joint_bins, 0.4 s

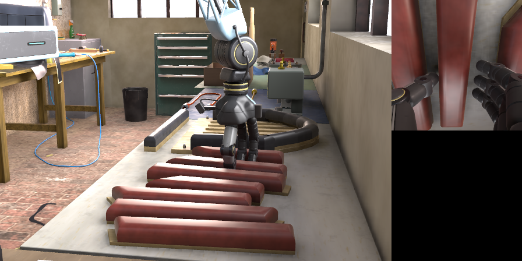R joints -21 56 11 103 -21 22 -45, 619 336 35, 0 4 -100, -4 100 4, 66, tips 0 -46 176, 30 43 178, 0 43 178, -30 43 178. Torso joints 724. Camera 1007 -845 394, -38 90 -22, 92 39 0

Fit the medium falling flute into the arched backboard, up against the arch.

127 130 127 127 128 127 129 109 128 129 128 128 128 128 128 128 128 128 128 128 128
